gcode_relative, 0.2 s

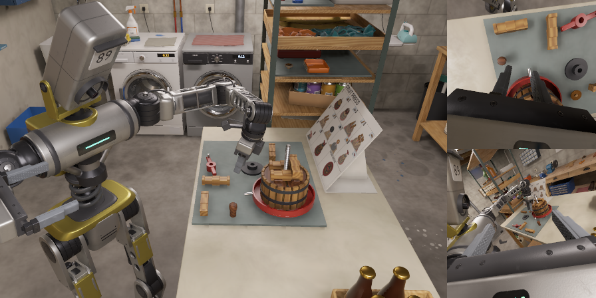R 320 -214 413, 8 99 -7, 96 -9 -25, 110. L 344 342 176, -26 -8 -96, -30 95 0, 37. Base. Camera 915 -430 836, -54 65 -53, 77 64 0

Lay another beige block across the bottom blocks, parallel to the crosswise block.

T2 G91 G1 X-14.2 Y-28.8 Z-22.3 A0.1 B-0.6 C-15.6 S36.7
